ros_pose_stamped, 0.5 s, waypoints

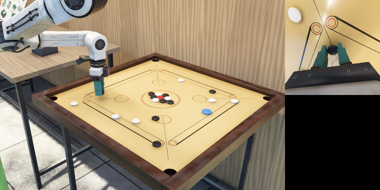R 513 229 37, 0 0 -100, 78 62 0, 30. Base. Camera -151 -767 626, 60 65 -46, 73 -68 0
pose: {position: {x: 0.5129, y: 0.2293, z: 0.0373}, orientation: {x: 0.434, y: 0.901, z: 0.001, w: 0.000}}
gripper: {position: 0.0302}
base: {forward: 0.0000, left: 0.0000, turn_left: 0.000}

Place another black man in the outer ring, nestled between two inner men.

pose: {position: {x: 0.6197, y: 0.1106, z: 0.0452}, orientation: {x: 0.295, y: 0.955, z: -0.001, w: 0.000}}
gripper: {position: 0.0266}
